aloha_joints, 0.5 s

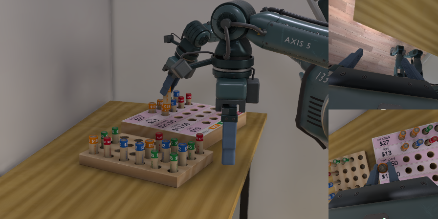R joints 116 57 -106 107 77 -84 -106, 524 -314 163, 44 -21 -87, -42 -91 0, 24. L joints 10 117 11 104 122 -102 18, 328 432 264, 0 0 -100, 0 -100 0, 110. Torso joints 259. Base. Camera 328 1312 583, 12 -95 -28, -99 -13 0
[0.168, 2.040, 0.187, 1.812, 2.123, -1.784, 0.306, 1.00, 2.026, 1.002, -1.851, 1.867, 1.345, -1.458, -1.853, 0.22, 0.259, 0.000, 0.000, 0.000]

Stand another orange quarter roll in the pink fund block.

[0.169, 2.038, 0.185, 1.814, 2.121, -1.783, 0.307, 1.00, 2.034, 1.241, -1.904, 1.893, 1.277, -1.430, -1.957, 0.00, 0.259, 0.000, 0.000, 0.000]
